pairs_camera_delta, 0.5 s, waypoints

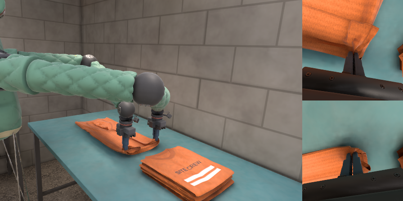R 26 224 1270, -6 97 22, 66 20 -72, 4. L -136 246 1129, -6 97 22, 66 20 -72, 3. Base. Camera 1343, 6 -97 -22

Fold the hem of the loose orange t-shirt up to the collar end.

R: position x=-16 y=-65 z=+9 rotation rx=-0.4 ry=-0.5 rz=-0.3 grip=+1 | L: position x=-16 y=-64 z=+7 rotation rx=-0.5 ry=+0.1 rz=-0.4 grip=+1 | base forward=+0 left=+0 turn_left=+0.0
